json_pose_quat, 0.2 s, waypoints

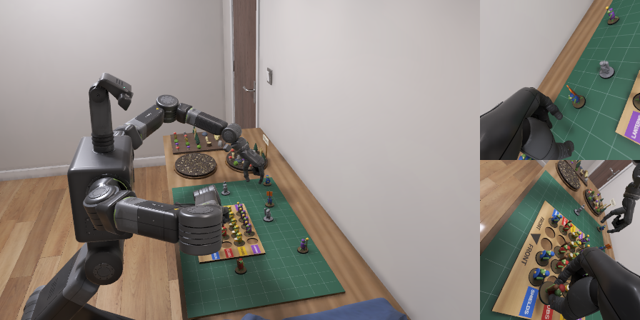R 342 -74 89, 14 -5 -99, 22 97 -1, 6, tips 16 30 124, 16 58 126, 6 44 70, -10 41 61, -21 40 56. L 563 265 100, -1 0 -100, -84 54 1, 23, tips 14 -20 125, 15 -73 126, 6 -43 74, -10 -40 66, -21 -39 59. Base. Camera 185 -1206 875, 19 89 -41, 98 -22 -1
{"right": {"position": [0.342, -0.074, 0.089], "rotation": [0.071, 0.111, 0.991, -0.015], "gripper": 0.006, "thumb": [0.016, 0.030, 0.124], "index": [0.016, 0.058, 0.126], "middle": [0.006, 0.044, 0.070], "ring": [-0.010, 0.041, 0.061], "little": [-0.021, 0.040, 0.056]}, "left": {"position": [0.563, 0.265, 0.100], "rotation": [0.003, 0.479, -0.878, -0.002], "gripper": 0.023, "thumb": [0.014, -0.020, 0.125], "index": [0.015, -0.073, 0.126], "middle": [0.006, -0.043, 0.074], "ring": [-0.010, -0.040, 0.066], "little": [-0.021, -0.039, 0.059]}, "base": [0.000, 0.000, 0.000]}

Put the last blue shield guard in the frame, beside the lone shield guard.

{"right": {"position": [0.357, -0.062, 0.089], "rotation": [0.081, 0.300, 0.950, -0.029], "gripper": 0.000, "thumb": [0.015, 0.035, 0.123], "index": [0.017, 0.053, 0.124], "middle": [0.006, 0.043, 0.070]}, "left": {"position": [0.588, 0.296, 0.100], "rotation": [-0.001, 0.539, -0.842, -0.002], "thumb": [0.014, -0.021, 0.125]}}
